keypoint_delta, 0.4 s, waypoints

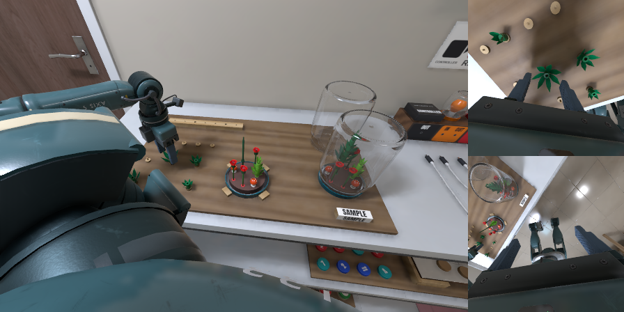R 334 22 116, 0 100 0, 68 0 -73, 110. L -200 418 440, 1 100 0, 70 0 -71, 58. Base. Head 47 44. Camera 1296, 0 70 72, 100 0 0

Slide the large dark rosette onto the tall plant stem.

R500501500 L500498501497500502502500494 B500500500
